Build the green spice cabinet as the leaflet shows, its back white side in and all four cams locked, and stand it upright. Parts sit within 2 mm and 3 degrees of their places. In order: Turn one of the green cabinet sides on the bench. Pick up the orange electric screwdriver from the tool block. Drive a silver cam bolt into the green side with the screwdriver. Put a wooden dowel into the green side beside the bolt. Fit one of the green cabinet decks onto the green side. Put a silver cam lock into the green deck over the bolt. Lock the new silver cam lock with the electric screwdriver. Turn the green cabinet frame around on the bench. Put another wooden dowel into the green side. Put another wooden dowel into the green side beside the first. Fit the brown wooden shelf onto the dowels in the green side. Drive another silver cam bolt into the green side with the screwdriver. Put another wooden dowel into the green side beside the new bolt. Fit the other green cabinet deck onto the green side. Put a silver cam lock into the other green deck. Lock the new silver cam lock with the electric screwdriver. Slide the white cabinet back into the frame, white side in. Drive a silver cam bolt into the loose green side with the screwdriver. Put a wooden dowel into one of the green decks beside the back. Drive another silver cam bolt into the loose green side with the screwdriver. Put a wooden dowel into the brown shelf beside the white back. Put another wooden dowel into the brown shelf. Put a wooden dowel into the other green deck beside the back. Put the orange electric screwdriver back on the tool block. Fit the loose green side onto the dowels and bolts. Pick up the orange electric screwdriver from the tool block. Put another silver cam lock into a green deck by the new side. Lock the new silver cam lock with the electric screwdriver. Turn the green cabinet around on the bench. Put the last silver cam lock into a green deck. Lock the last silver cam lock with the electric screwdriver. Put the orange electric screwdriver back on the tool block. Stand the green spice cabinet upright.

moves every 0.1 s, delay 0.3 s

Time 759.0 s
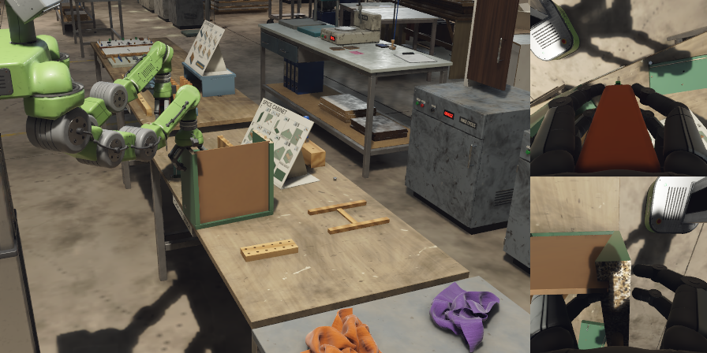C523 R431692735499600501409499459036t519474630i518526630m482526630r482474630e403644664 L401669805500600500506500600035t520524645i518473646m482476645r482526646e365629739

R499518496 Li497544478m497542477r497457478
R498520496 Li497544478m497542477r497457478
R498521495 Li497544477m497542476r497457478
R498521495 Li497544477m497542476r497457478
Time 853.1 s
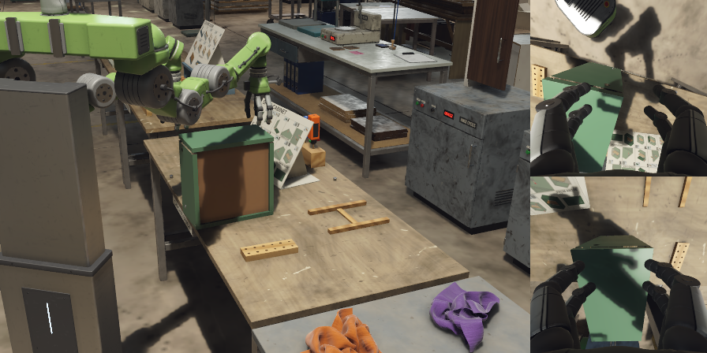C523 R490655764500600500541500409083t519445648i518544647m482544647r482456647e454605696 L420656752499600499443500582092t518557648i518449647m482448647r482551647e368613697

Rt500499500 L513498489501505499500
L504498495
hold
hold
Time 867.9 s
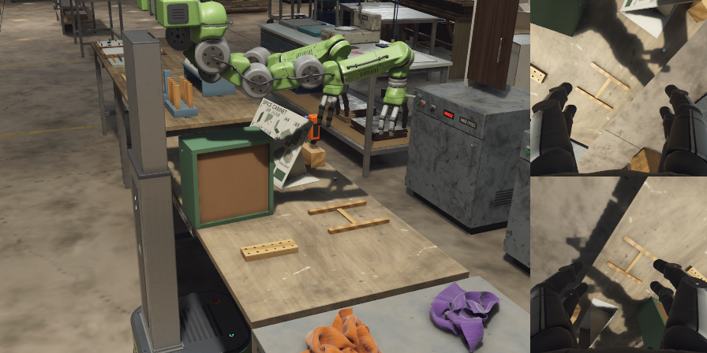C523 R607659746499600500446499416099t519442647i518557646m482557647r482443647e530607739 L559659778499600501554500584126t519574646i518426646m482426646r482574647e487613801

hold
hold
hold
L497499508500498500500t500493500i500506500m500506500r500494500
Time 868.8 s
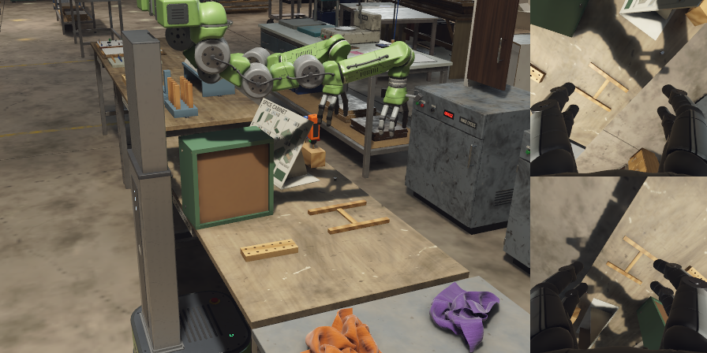C523 R607659746499600500446499416099t519442647i518557646m482557647r482443647e531607739 L558659781499600502552499585119t519567647i518432647m482432647r482568647e487613803

L493502553500486500500t500495500i500512500m500512500r500489500
L494503551500487500500t500494500i500512500m500512500r500489500
L494505551500487500500t500492500i500512500m500512500r500489500
L494507552501486500500t500491500i500505500m500505500r500490500
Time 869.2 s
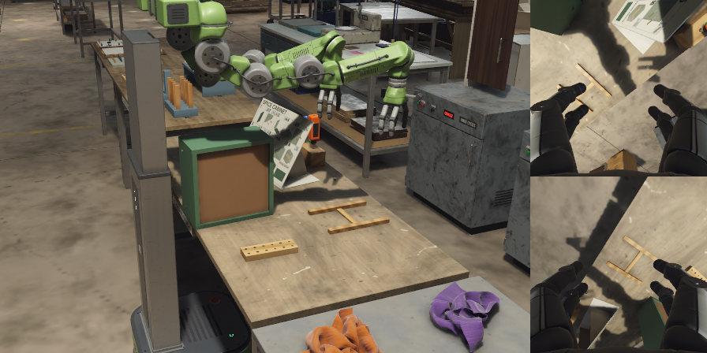C523 R607659746499600500446499416099t519442647i518557646m482557647r482443647e531607739 L557659802500600501535499594093t519557647i518448647m482447647r482554647e483617813

L493509552501486500500t500491500i500505500m500505500r500495500
L493510551500487500500t500491500r500496500
L494512551500487500500t500496500i500501500m500501500r500499500
L494514551500487500500t500494499i500514498m500514498r500485498
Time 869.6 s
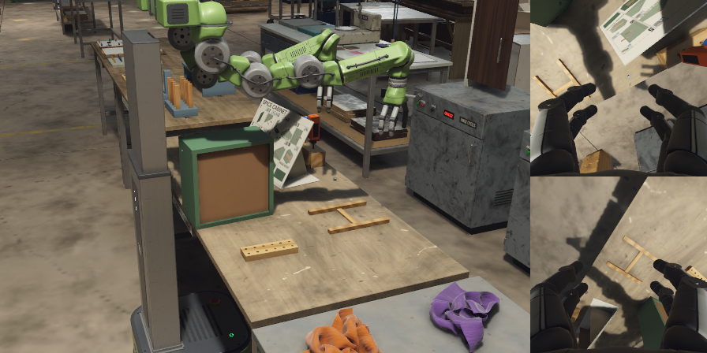C523 R607659746499600500446499416099t519442647i518557646m482557647r482443647e531607739 L555662825500600500514500599072t519548647i518460647m482460647r482541647e480621824

L494515550500487500500t500498500i500501500m500501500r500499500e500506523
L494515549501487500500t500494499i500506499m500506499r500494499
L494517549501487499500t500499501i500494501m500495501r500506501
L494518548501487499500t500499500r500504500
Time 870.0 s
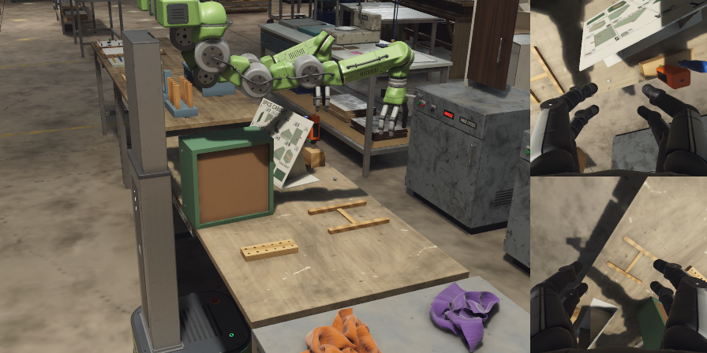C523 R607659746499600500446499416099t519442647i518557646m482557647r482443647e531607738 L553667847499600500494500600060t519540647i518464646m482464646r482535647e479625834

L494517546500488499500
L494516541500489499500m500498500
L495512530501492499500r500501500
L497506518501495500500
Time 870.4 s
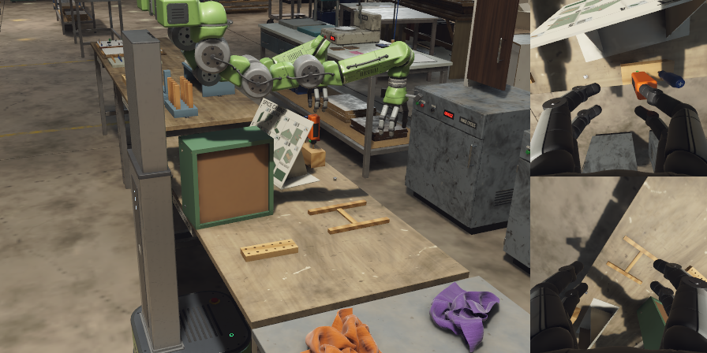C523 R607659746499600500446499416099t519442647i518557646m482557647r482443647e531607738 L551675869500600500474500597056t519537647i518465647m482465647r482535647e479628844

L498502508
hold
L498499499
hold
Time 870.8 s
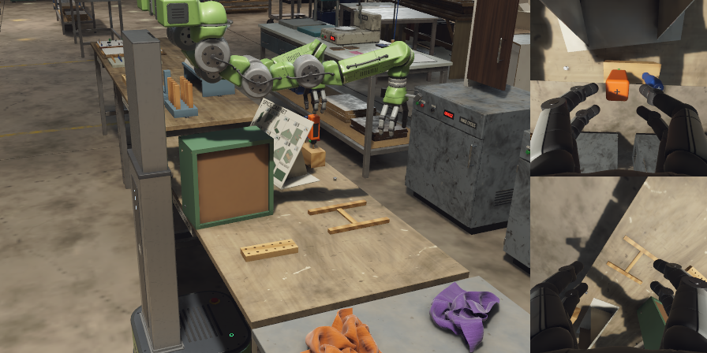C523 R607659747499600500446499416099t519442647i518557646m482557647r482443647e531607738 L550681883500600500462500593057t519537646i518463647m482463647r482537647e480630851

hold
hold
L498499499
L497498499
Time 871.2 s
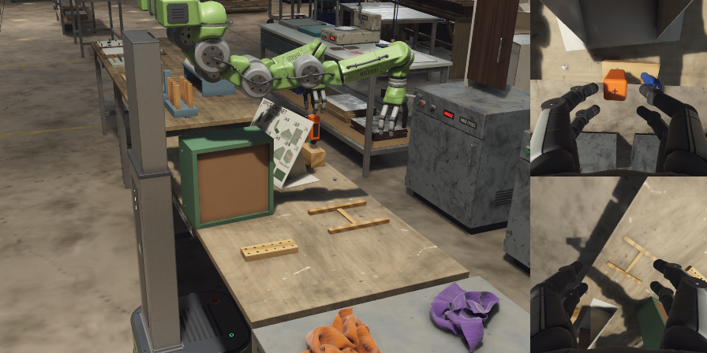C523 R607659746499600500446499416099t519442647i518557646m482557647r482443647e531607738 L550681883500600500462500592057t519537646i518463647m482463647r482537647e480630851

L497498499
hold
hold
hold
hold
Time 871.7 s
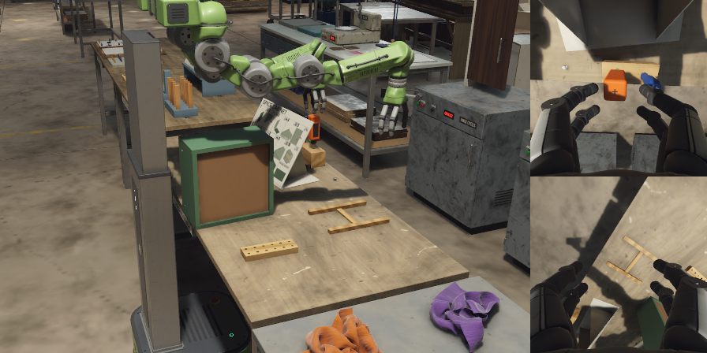C523 R607659746499600500446499416099t519442647i518557646m482557647r482443647e531607739 L550681883500600500462500593057t519537646i518463647m482463647r482537647e480630851

hold
L499504498
L499511497500500499500
L499520497500501499500
L499526497
L499530498
L499532499
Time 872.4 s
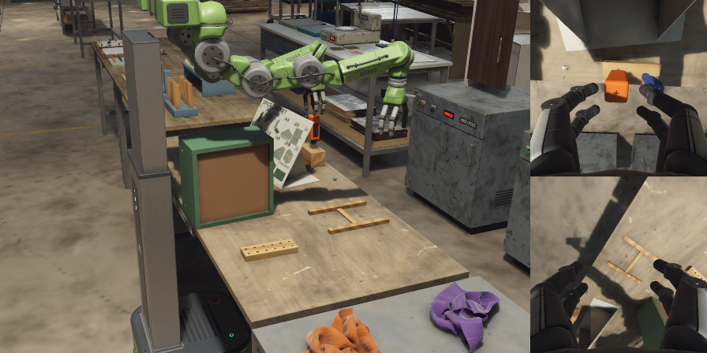C523 R607659746499600500446499416099t519442647i518557646m482557647r482443647e531607739 L550683883500600500462500593057t519537646i518463647m482463647r482537647e479631851

L499531499
L498530499
L498525500
L498519500
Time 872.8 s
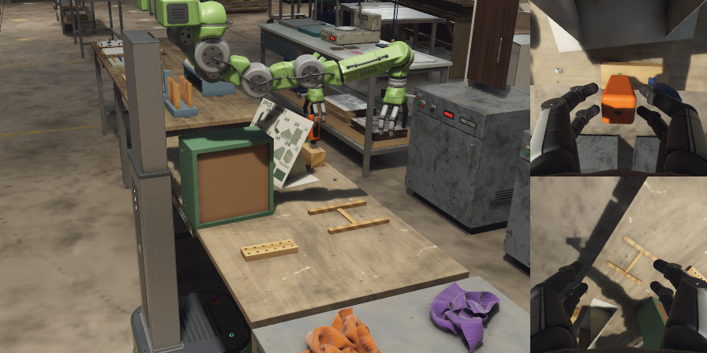C523 R607659746499600500446499416099t519442647i518557646m482557647r482443647e531607739 L550696882500600500463500593057t519537646i518463647m482463647r482537647e479637850

L498513500
L498508500
L498503500
hold
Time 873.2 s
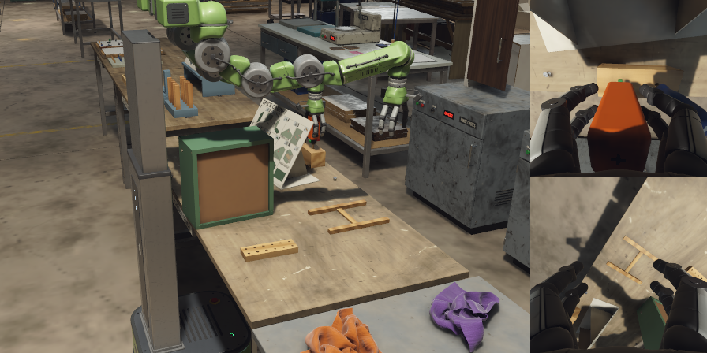C523 R607659746499600500446499416099t519442647i518557646m482557647r482443647e531607738 L550708882500600500463500593057t519537646i518463647m482463647r482537647e479640850

hold
Lt500497500i500503500m500503500r500497500
Lt500495500i500505500m500505500r500495500
Li500505500m500505500
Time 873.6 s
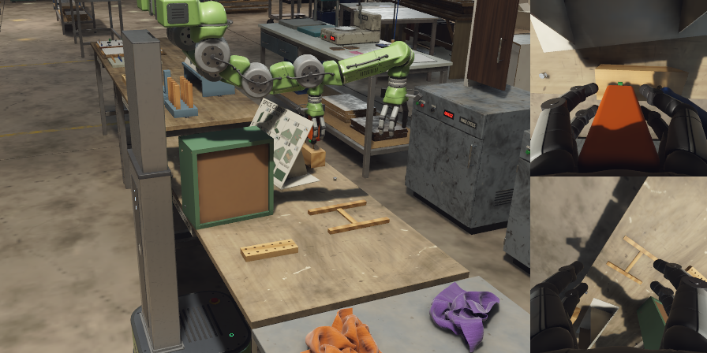C523 R607659746499600500446499416099t519442647i518557646m482557647r482443647e531607738 L550710882500600500463500593057t519537646i518463647m482463647r482537647e479641850

Lt500495500i500505500m500505500r500495500
Lt500495500i500505500m500505500r500495500
Lt500495500i500506500m500505500r500495500
Lt499500500i500506500m500505500r500495500
Lt500501500i500506500m500505500r500499500
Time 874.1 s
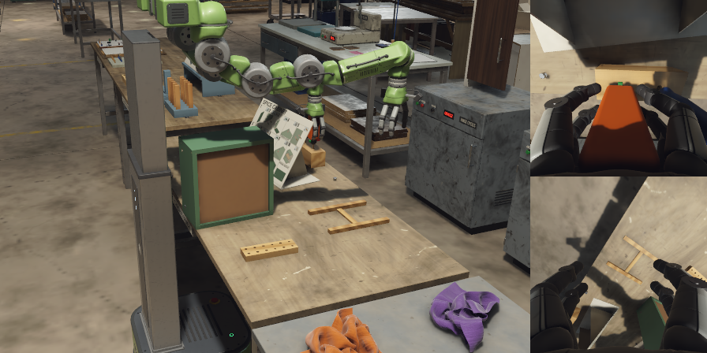C523 R607659746499600500446499416099t519442647i518557646m482557647r482443647e531607738 L550710882501600500463500593048t519531646i518468647m482468647r482532647e479641850

Lt500494499i500508498m500508498r500492498
Lt500480494i500524491m500524491r500474491
Lt500469487i500539480m500538481r500458480
Lt500466485i500543476m500543477r500454476
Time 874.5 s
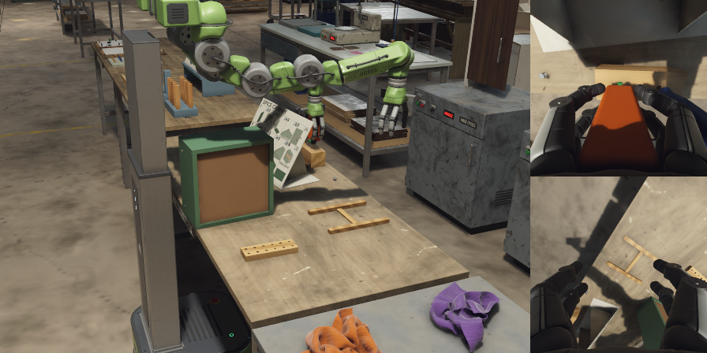C523 R607659746499600500446499416099t519442647i518557646m482557647r482443647e531607739 L550710882500600500463500593040t518530647i518474647m482473647r482529647e479641850

hold
Lt500474489i500536483m500536483r500463483
Lt500478492i500531487m500531487r500468487
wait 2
L499494499
L499488499
L499480499t499476491i500533485m500533485r500465485
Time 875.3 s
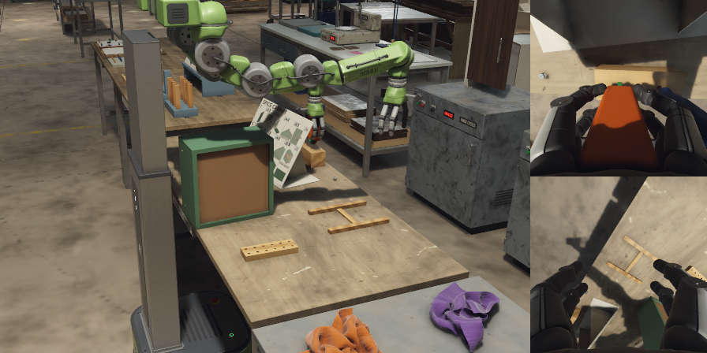C523 R607659747499600500446499416099t519442647i518557646m482557647r482443647e531607738 L550711882500600500463500593035t519526646i518475646m482475646r482527646e479641850

L498473499t499473489i500537482m500537482r500461482
L498468499t499470486i500541478m500541478r500458478
L499467500t500468486i500543477m500543477r500456477
L499468500
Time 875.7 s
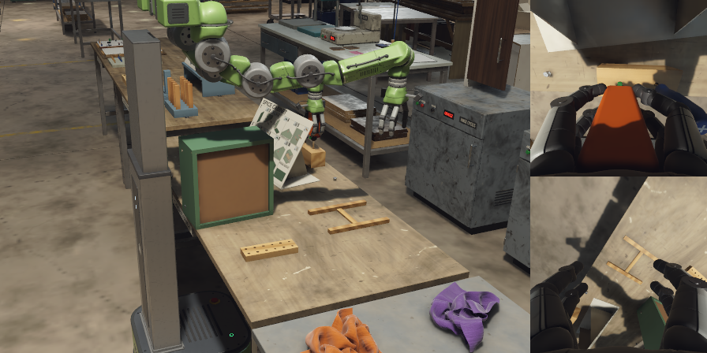C523 R607659747499600500446499416099t519442647i518557646m482557647r482443647e531607738 L550705882500600500463500593035t519526646i518475646m482475646r482526646e478640850

L499470500
L498476500
L498484500
hold
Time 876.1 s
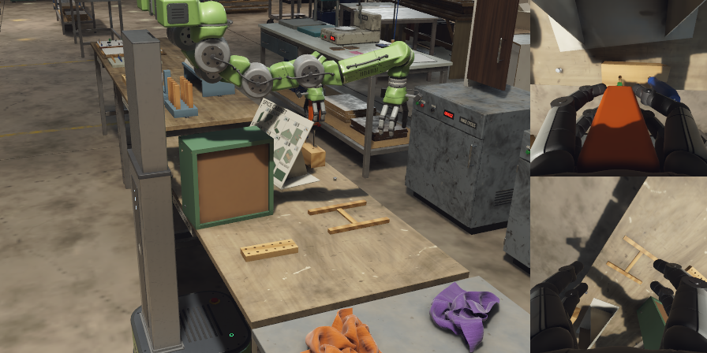C523 R607659746499600500446499416099t519442647i518557646m482557647r482443647e530607738 L550692882501600500463500593034t519526646i518476646m482475646r482526646e479637850

hold
hold
hold
hold
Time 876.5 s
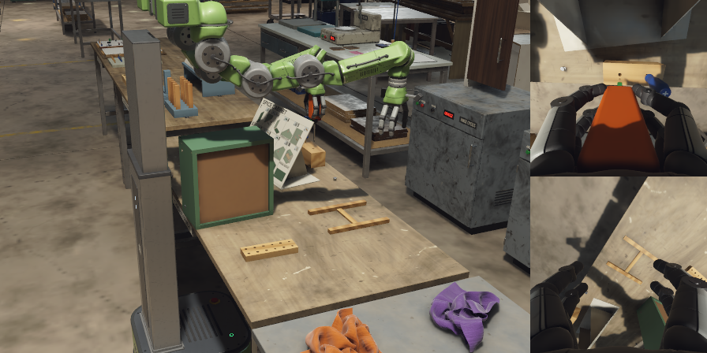C523 R607659746499600500446499416099t519442647i518557646m482557647r482443647e531607738 L550687882501600500463500593034t519526646i518476646m482475646r482526646e479634850

hold
Rt500499500m500501500r500499500
Rt500495501i500505501m500505501r500495501
Rt500489501i500511501m500511501r500489501
Rt500489501i500514501m500514500r500486500
Rt500490499i500511499m500511499r500489499
Rt500494499i500506499
hold
Ri500501500
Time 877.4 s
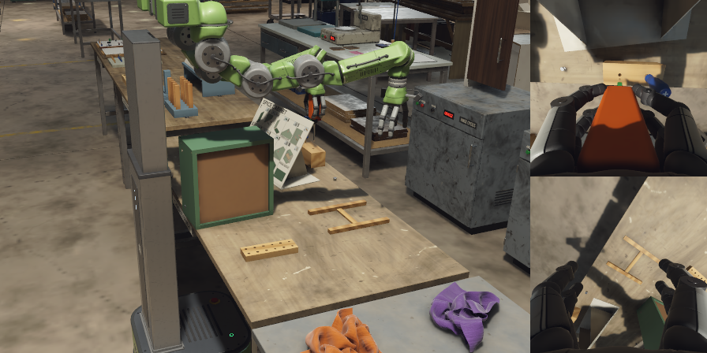C523 R607659746499600500446499416120t519432648i518568647m482568648r482432648e530607738 L550687882500600500463500593034t519526646i518476646m482475646r482526646e479634850

hold
L499494499500501499500
L501487499501502498500
L505475499503503495500
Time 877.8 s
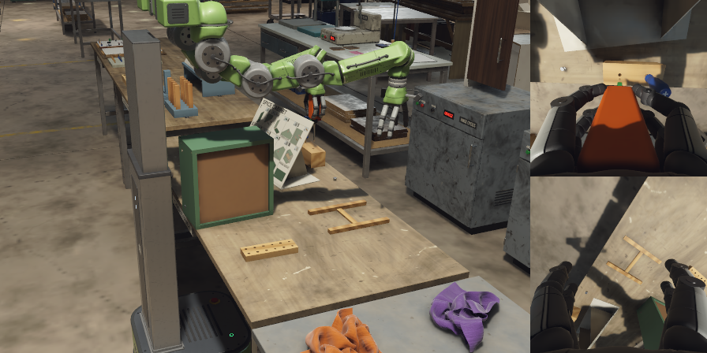C523 R607659746499600500446499416126t519426647i518574646m482574647r482427647e530607738 L550687882500600500463500593034t519526646i518476646m482475646r482526646e479634850

L509459499506504491500
L512447499507506488500
L515440498508507487500
L516438498508507486500
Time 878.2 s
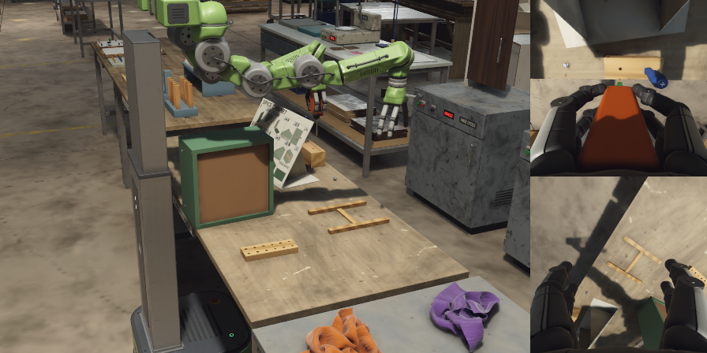C523 R607659747499600500446499416126t519426647i518574646m482574647r482427647e530607738 L553679882506600503466499594034t519526646i518476646m482475646r482526646e479633850

L516438498508507486500
L516439499509507486500
L516439500509507486500
L516439499508507486500
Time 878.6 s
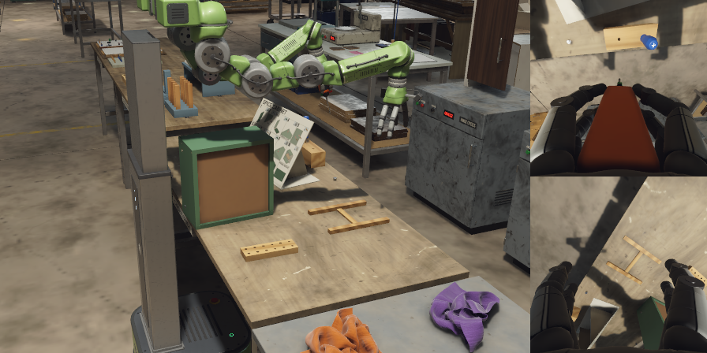C523 R607659746499600500446499416126t519426647i518574646m482574647r482427647e530607738 L560654881527595513475494597034t519526646i518476646m482475646r482526646e478629847

L516438499508508486500
L515439499508507486500
L515441499508507486500
L512449499507506488500
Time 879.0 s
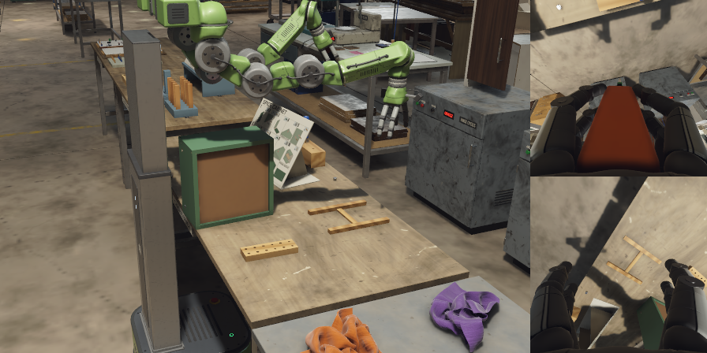C523 R607659746499600500446499416126t519426647i518574646m482574647r482427647e531607739 L569627881548585521484485598034t519526646i518476646m482475646r482526646e481622847

L507465499505504492500
L503482500503502495500t499469486i501543476m501543477r501456477
L500493500
hold
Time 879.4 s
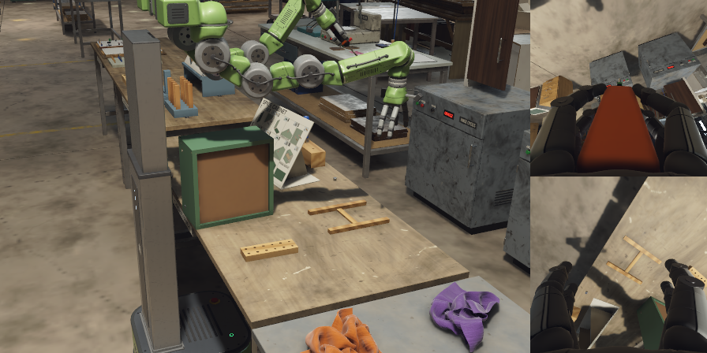C523 R607659746499600500446499416126t519426647i518574646m482574647r482427647e530607738 L576604881565572524490477597034t519526646i518476646m482475646r482526646e484614847

hold
hold
L497498500
B496503500
Li501543476m501543477r501456476 B489507500
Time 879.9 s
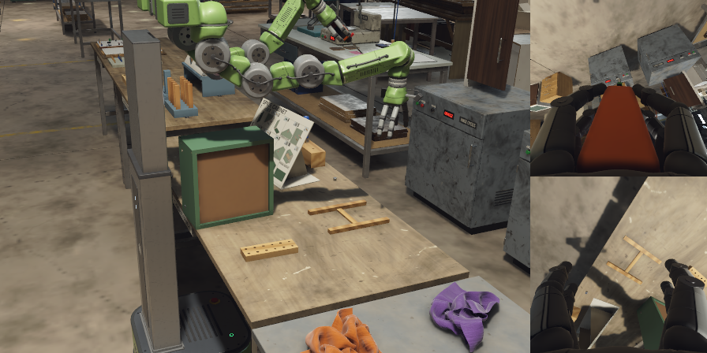C523 R607659746499600500446499416126t519426647i518574646m482574647r482427647e530607738 L577601881567570524490476596034t519526646i518476646m482475646r482526646e485613847

Li501543476m501543477r501456476 B482512500
Li501543477m501543477r501456477 B475517500
Li501543476m501543477r501456477 B468522500
Li501543476m501543477r501456477 B462527499
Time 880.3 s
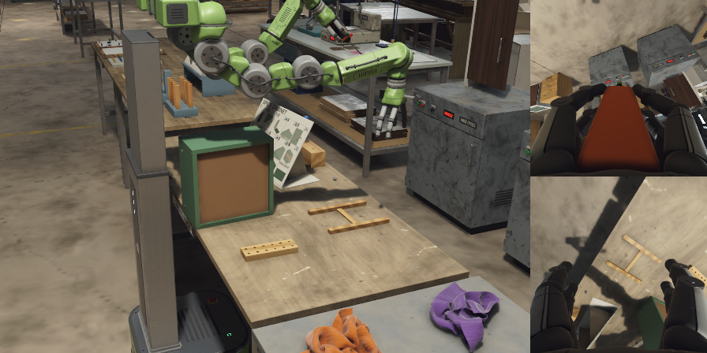C523 R605660747498600500446499416126t519426647i518574646m482574647r482427647e528607739 L575602881567570525490476596034t519526646i518476646m482475646r482526646e482613848

Li501543476m501543477r501456476 B457530499
Li501543476m501543477r501456476 B453533499
Li501543476m501543477r501456476 B448535500
Li501543476m501543477r501456477 B446537500
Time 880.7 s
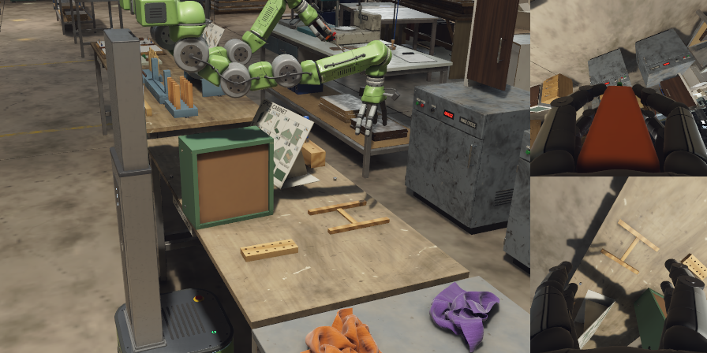C523 R586659751499600500446499416126t519426647i518574646m482574647r482427647e512607743 L556601886567570524490476596034t519526646i518476646m482475646r482526646e466614852

Li501543476m501543477r501456477 B444538500
Li501543476m501543477r501456476 B444539499
Li501543476m501543477r501456476 B444539499
Li501543476m501543477r501456476 B445538499
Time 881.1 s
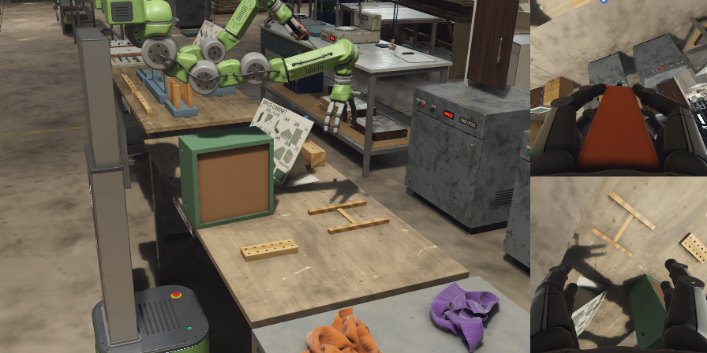C523 R559659758499600500446499416126t519426647i518574646m482574647r482427647e486607750 L530601893567570524490476596034t519526646i518476646m482475646r482526646e441613859

Li501543476m501543477r501456476 B447537500
Li501543476m501543477r501456476 B450535500
Li501543476m501543477r501456476 B455531500
Li501543476m501543477r501456476 B459528499
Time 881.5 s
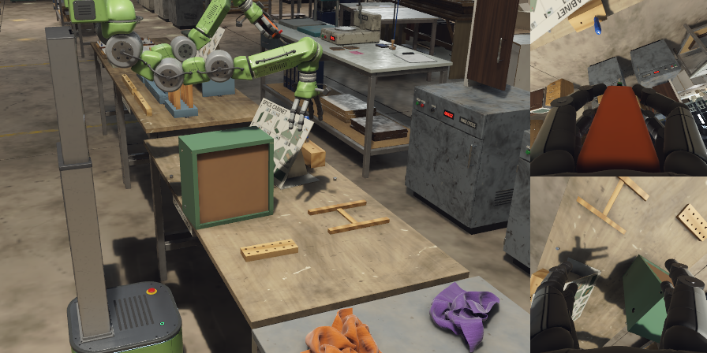C523 R529659766499600500446499416126t519426647i518574646m482574647r482427647e457607757 L500601900568570524490476597034t519526646i518476646m482475646r482526646e412613866

Li501543476m501543477r501456476 B465524499
Li501543476m502543477r501456476 B471520500
Li502543476m502543477r502456476 B478515500
Li502543476m502543477r502456476 B485510500
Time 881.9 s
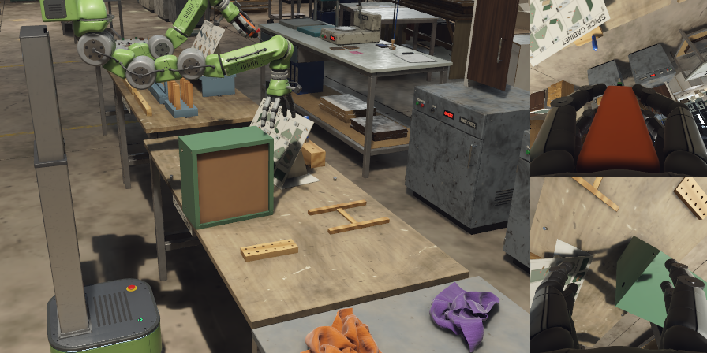C523 R506659772499600500445499416126t519426647i518574646m482574647r482427647e433607763 L477601907568570524491476597034t519526646i518476646m482475646r482526646e388613873

Li502543476m502543477r502456476 B493505500
Li502543476m502543477r502456476
Li502543476m502543477r502456476
Li502543476m502543477r502456476
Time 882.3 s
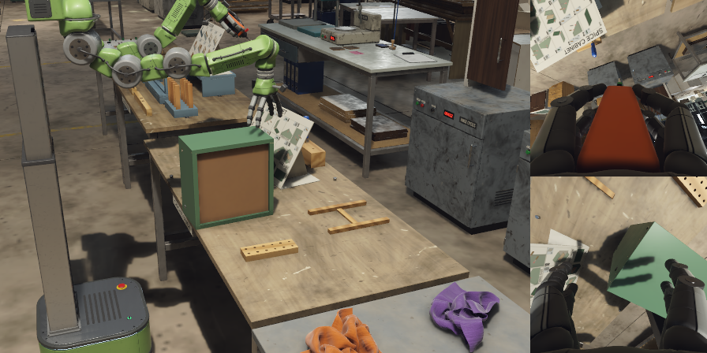C523 R496659775499600500445499416126t519426647i518574646m482574647r482427647e421607767 L467601909568570524491476597034t519526646i518476646m482475646r482526646e376613876

Li502543476m502543477r502456476
Li502543476m502543477r502456476
Li502543476m502543477r502456476
Li502543476m502543477r502456476
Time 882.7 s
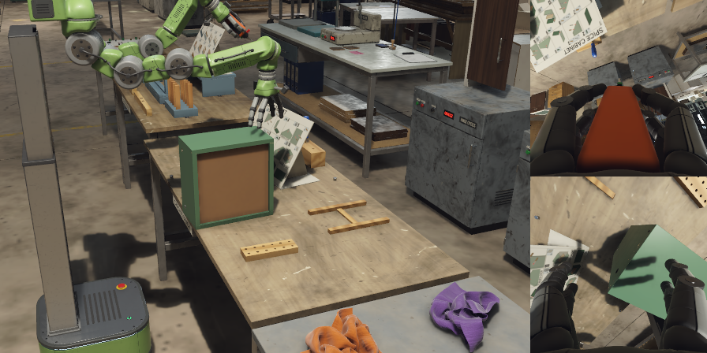C523 R498660774499600500445499416126t519426647i518574646m482574647r482427647e421607767 L469601909567570524491476597034t519526646i518476646m482475646r482526646e376613876

Li502543476m502543477r502456476
Li502543476m502543477r502456476
Li502543476m502543477r502456476
Li502543476m502543477r502456476
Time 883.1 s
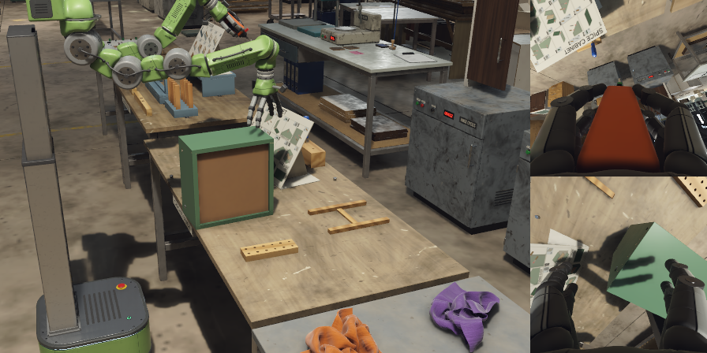C523 R496659774499600500445499416126t519426647i518574646m482574647r482427647e420607767 L467600909568570524491476597034t519526646i518476646m482475646r482526646e375614876

Li502543476m502543477r502456476
Li502543476m502543477r502456476
Li502543476m502543477r502456476
Lt499469486i502543476m502543477r502456476
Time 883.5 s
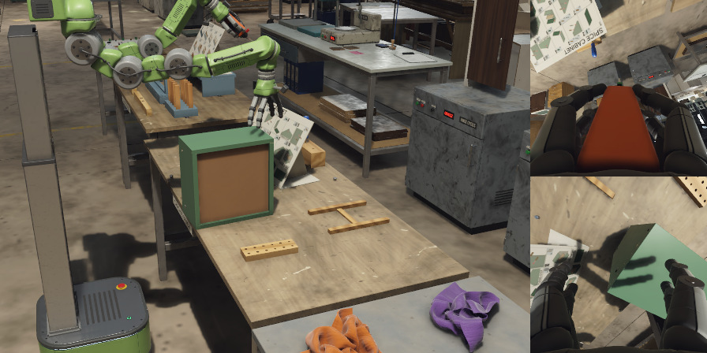C523 R497659774499600500445499416126t519426647i518574646m482574647r482427647e420607767 L468601909567570524491476597034t519526646i518476646m482475646r482526646e375613876

Li502543476m502543477r502456476
Li502543476m502543477r502456476
Li502543476m502543477r502456476
R496498501t500504500i500496500m500497500r500503500 Li502543476m502543477r502456476
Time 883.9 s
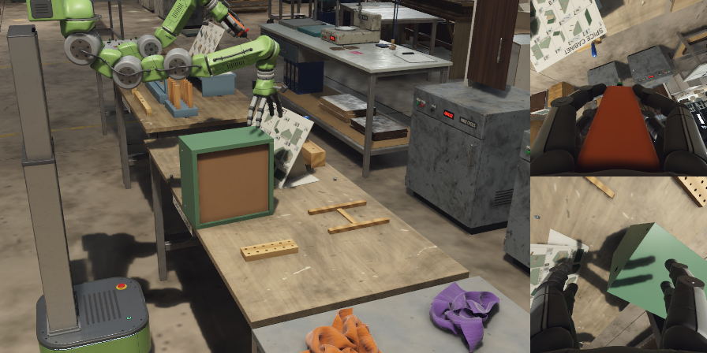C523 R496659774499600500445499416126t519426647i518574646m482574647r482427647e420607767 L468601909568570524491476597035t519526646i518476646m482475646r482526646e375613876

R491498506500503500500t500509500i500491500m500491500r500509500 Li502543476m502543477r502456476
R486497513500506500500t500512500i500488500m500488500r500512500 Li502543476m502543477r502456476
R477496524500511500500t500510500i500489500m500489500r500511500 L497498500i502543476m502543477r502456476
R468496534499515500500t500507500i500489500m500489500r500511500 Li502543476m502543477r502456476
